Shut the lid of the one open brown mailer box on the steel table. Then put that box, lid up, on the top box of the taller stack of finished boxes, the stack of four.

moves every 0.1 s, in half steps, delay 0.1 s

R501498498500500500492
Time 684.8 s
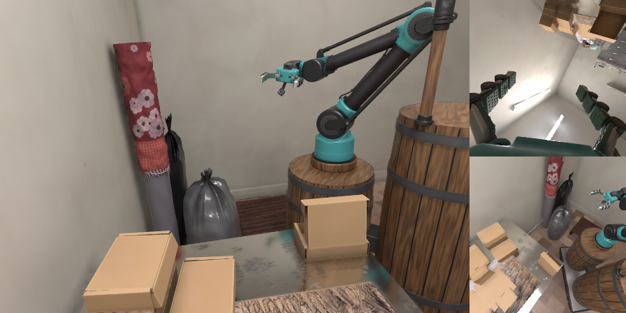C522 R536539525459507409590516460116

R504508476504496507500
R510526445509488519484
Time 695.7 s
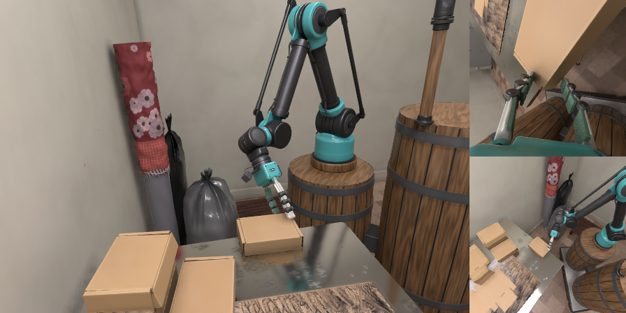C522 R528627437533576444461565565056

hold
hold
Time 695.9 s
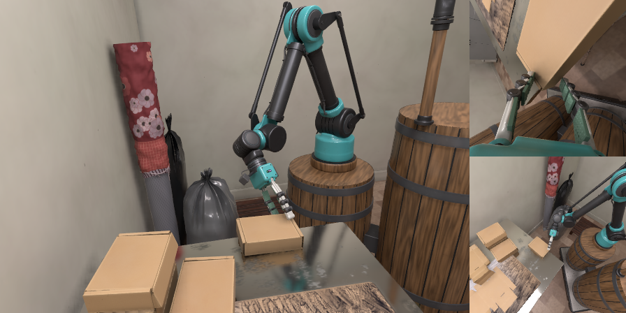C522 R527627437538573443458569560053

R503492503498514499513
R501486502493526496518
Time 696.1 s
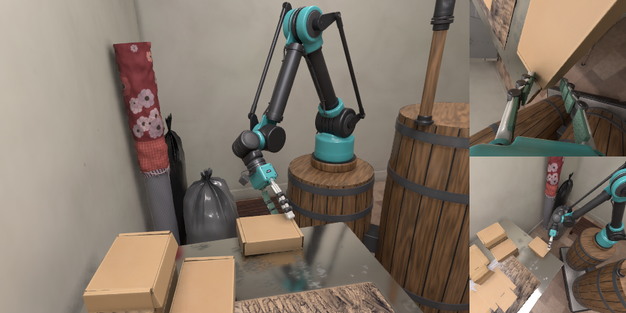C522 R527627437539573443458569560053

R483496502491530496500
R461506498488530497523
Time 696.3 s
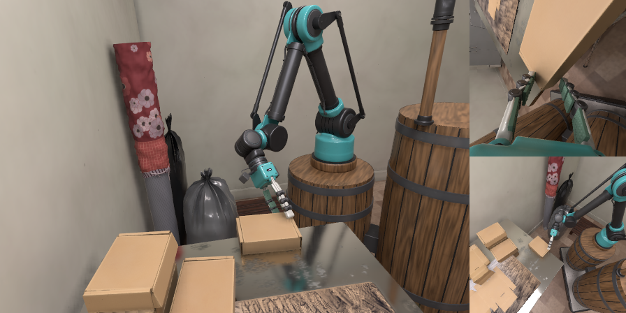C522 R527626437535570437465571561051

R452510494486530496500
R455508490487528494500
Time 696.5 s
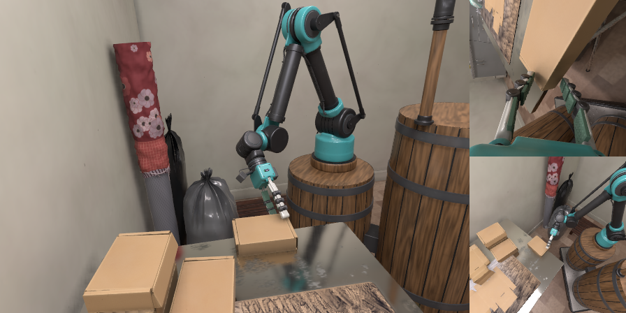C522 R523627437528566431474575561061

R454508488487528494500
R458506485488528497500
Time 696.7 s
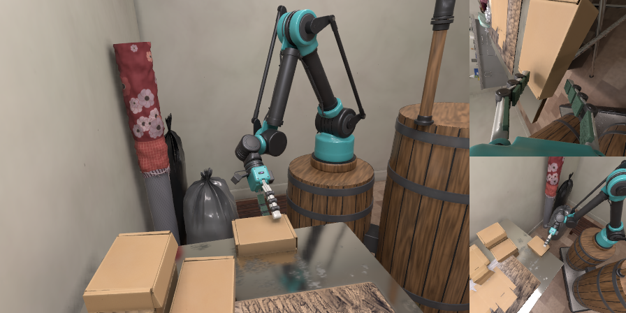C522 R518628435522562425482578559074

R478502475492518498500
R497498470498506499488
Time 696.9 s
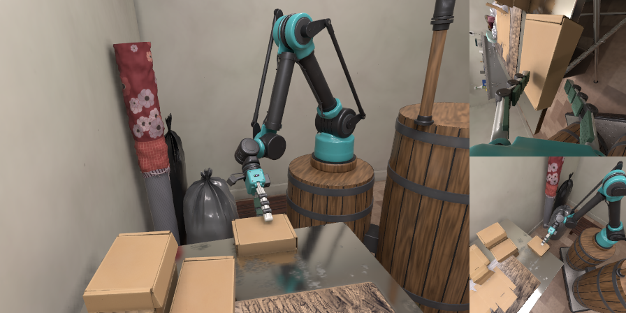C522 R513629434514558420490581557074

R506486479
R506470493499500502480
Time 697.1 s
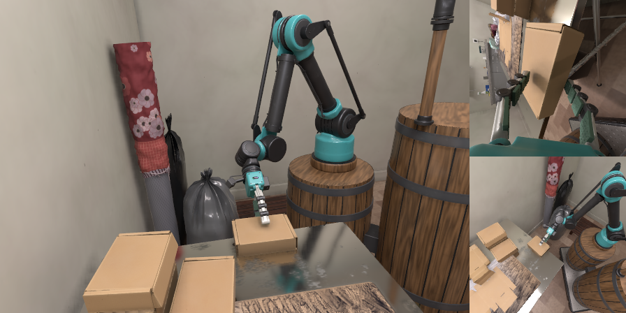C522 R512629430513557419492582557074

R502458499
R501454496500500500472
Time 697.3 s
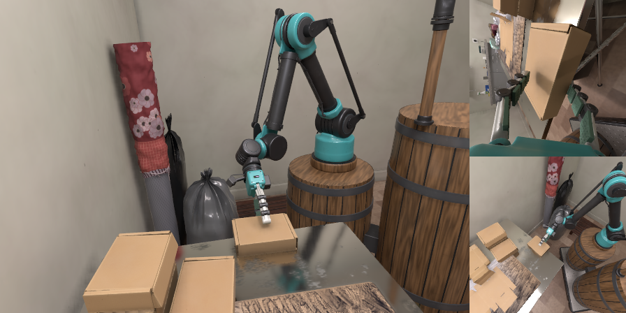C522 R512626429512557419491582557074

R503454490
R504456486500500500476
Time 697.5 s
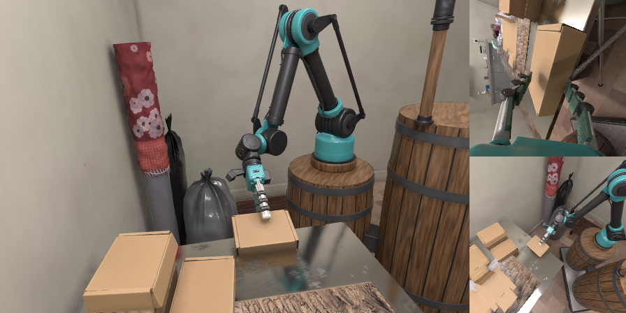C522 R512621429512558419491582557060

R505468489
R504482493
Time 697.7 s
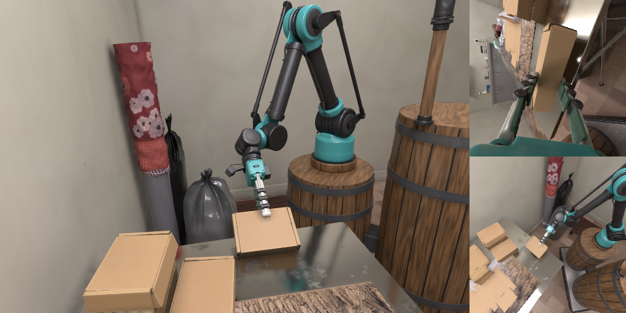C522 R513617427513558420492581557038

R501488496498500501500
R500484500498500501497
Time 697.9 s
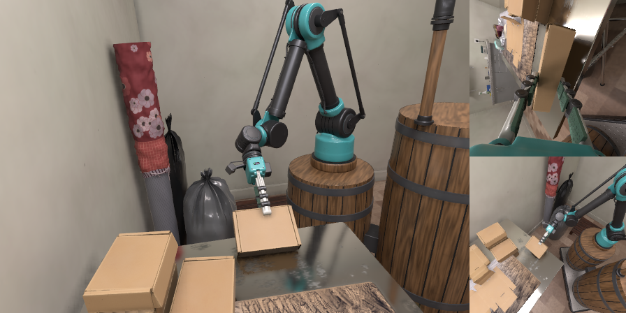C522 R513615426513558420492581557038

R501462502
R503444503
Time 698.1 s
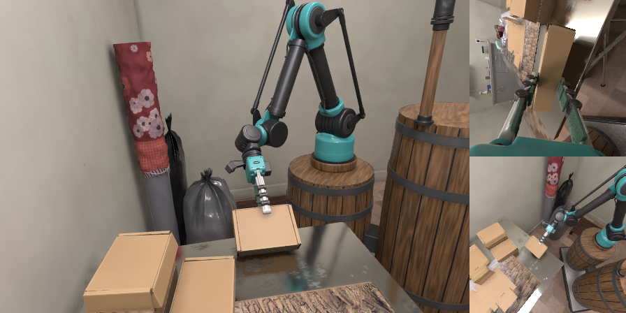C522 R513613426512557419491582557038

R503458503
hold
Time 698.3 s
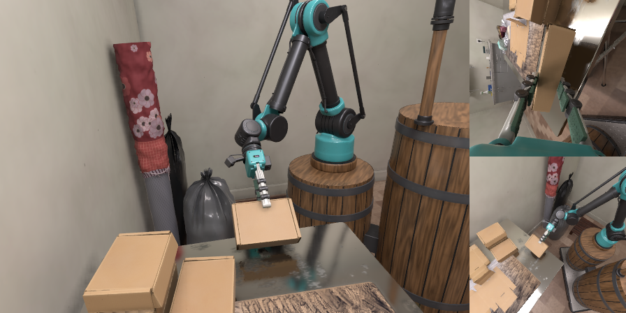C522 R513608426512558419491582557037

hold
hold
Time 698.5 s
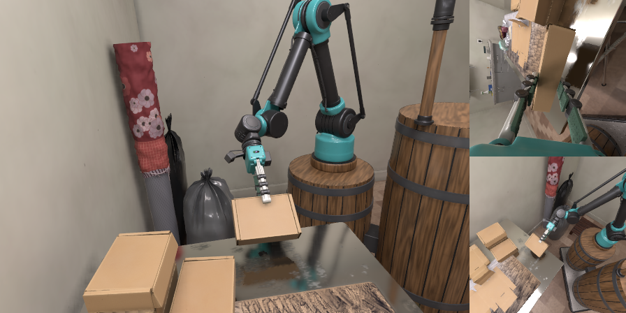C522 R513606426512558419491582557037

R512456518490510506500
R522414535482520512500
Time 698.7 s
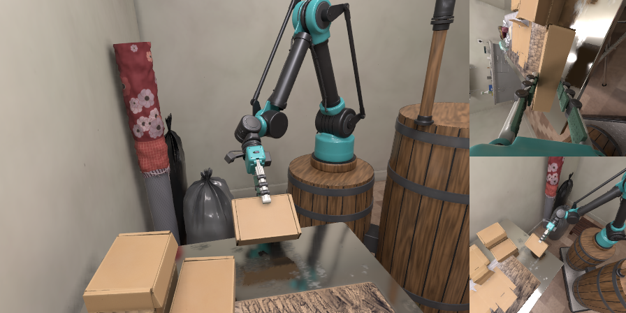C522 R513606426512557419491582557037

R527404540479524515500
R520412532477526515500
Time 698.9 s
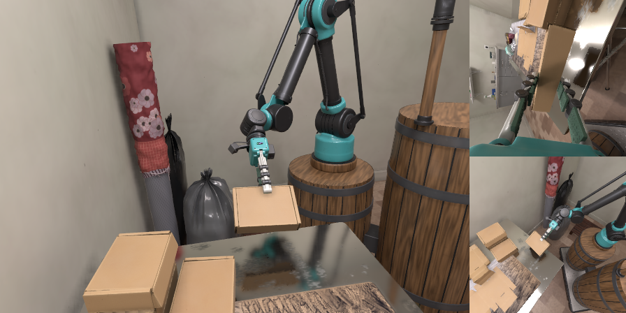C522 R515597430504553415492585552037

R514424524475526516500
R510434517475526516500
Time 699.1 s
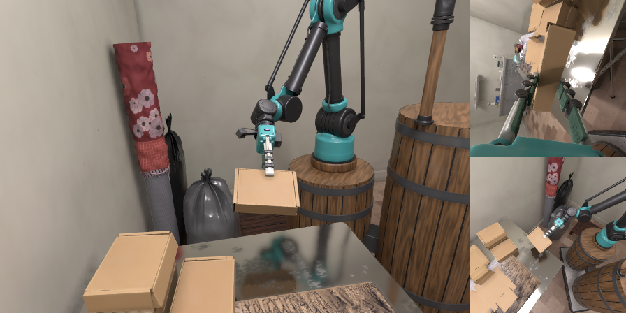C522 R517587433493546411492588546037

R503446505475526516500
R494458492474526514500
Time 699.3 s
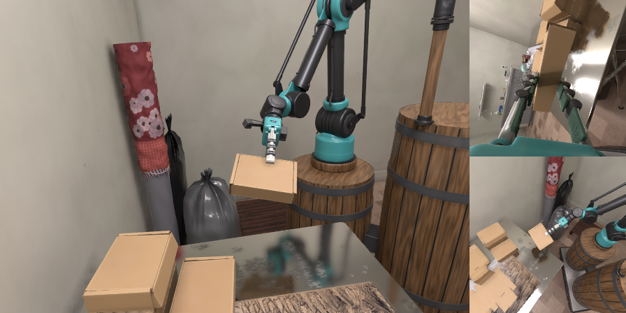C522 R518580435482537409490591539037

R484470475474526514500
R477480463474526514500
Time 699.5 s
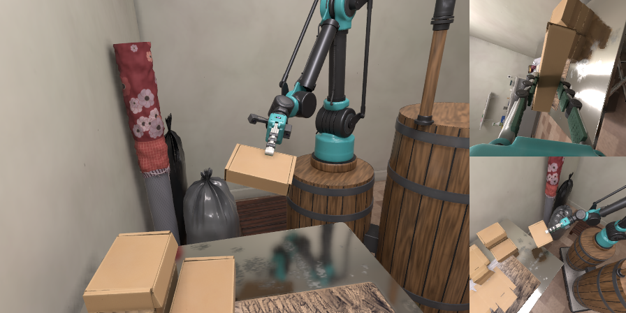C522 R517576435471527408489594531037

R467490446474528512500
R456496432477528508500
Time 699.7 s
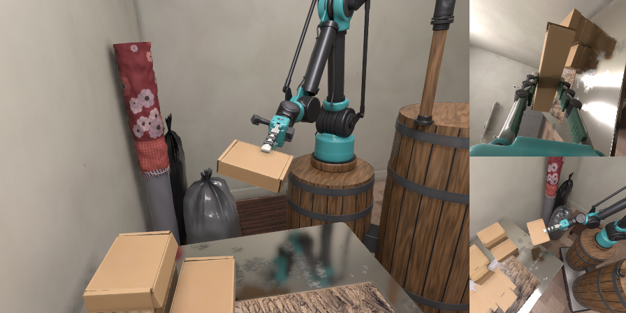C522 R515574430460516410487596523037

R449502420480528507500
R446504415480528505500
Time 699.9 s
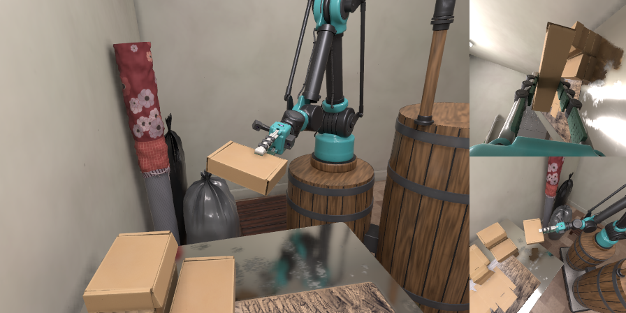C522 R509573423450507413486598516037

R447504412483526502500
R446506413485526500500
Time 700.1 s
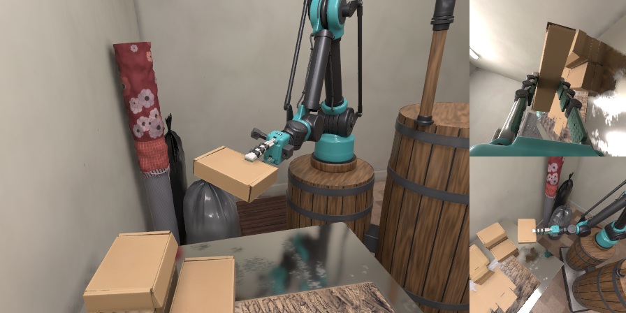C522 R503574413441499419485598510037

R444506413488528499500
R444504413490528499500
